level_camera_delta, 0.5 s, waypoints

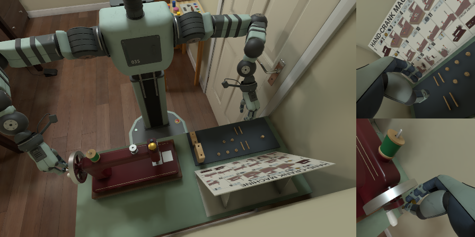R -400 626 199, 9 100 2, 56 -4 -83, 3, tips 12 31 104, 20 43 105, 5 50 105, -8 37 46. L 289 660 436, 1 100 -2, -39 2 92, 26, tips 13 -20 104, 20 -59 105, 5 -59 105, -8 -34 55. Base. Camera 849, 0 85 53, 100 0 0

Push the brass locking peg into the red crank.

R500512501500500500497t500508497i500499500m500492496r500500500 L500500500500500500501t500500500i500499500m500500500r500500500 B500500500
